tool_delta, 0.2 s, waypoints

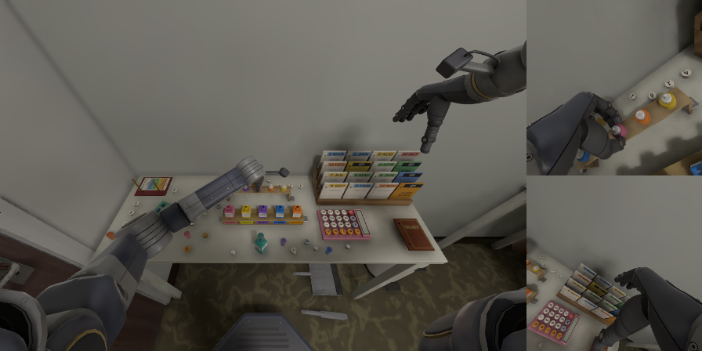R 342 261 371, 0 100 0, 0 0 100, 96, tips 15 -12 123, 21 106 124, 4 106 125, -13 107 122, -28 104 102. L -21 603 487, 0 100 0, 0 0 -100, 21, tips 15 -25 125, 24 -61 126, 7 -62 126, -10 -41 66, -21 -39 60. Base. Head 0 48. Camera 695, 0 74 67, 100 0 0

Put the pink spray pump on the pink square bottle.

R500500500500500500500 L500500469500500500483t501486497i499505498m499505497r500500497l500500497 B500500500 E500500
